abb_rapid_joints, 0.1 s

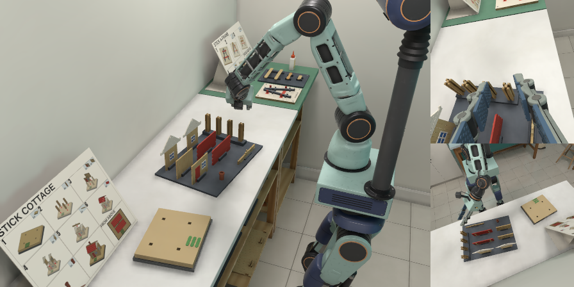R joints -20 22 -24 124 -65 43 -50, 466 -210 229, 17 -73 -66, -98 -20 -2, 38. Torso joints 429. Base. Camera -7 1289 1023, 31 -79 -53, -93 -36 0
MoveAbsJ [-20.3,22.1,-24.0,124.1,-65.1,42.9,-49.5], vmax, fine, tool0;
g_MoveTo 37.7;
Set_torso [428.8];
Set_base [0.0,0.0,0.0];

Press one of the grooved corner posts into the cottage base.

MoveAbsJ [-17.4,34.2,-22.3,114.5,-55.9,45.1,-48.6], vmax, fine, tool0;
Set_base [-0.1,0.2,0.0];
